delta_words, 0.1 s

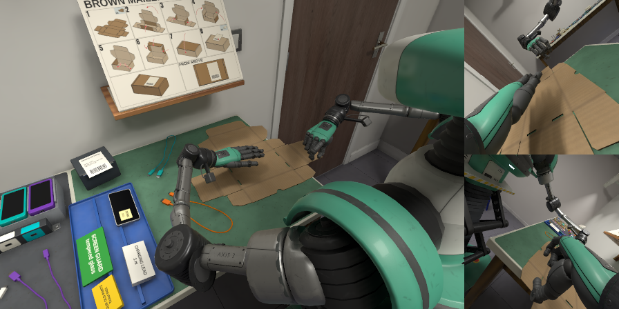R 278 592 679, -26 92 -29, -62 -39 -68, 31, tips 16 14 110, 16 77 108, 6 44 75, -10 40 67, -21 39 60. L 20 632 657, 36 91 18, -81 40 -42, 29, tips 56 -104 74, 27 -144 97, 4 -153 102, -18 -145 97, -39 -121 88. Base. Camera 1502, -1 64 77, 100 2 0

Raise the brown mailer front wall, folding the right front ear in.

R left 2 down 10 near 1 tipaway 0 close 5t501504497i500499499m500500500r500500499l500500500 L right 3 down 14 away 2 tipaway 0 open 1t500500500i500500500m500500500r500500500l499498497 B500500500
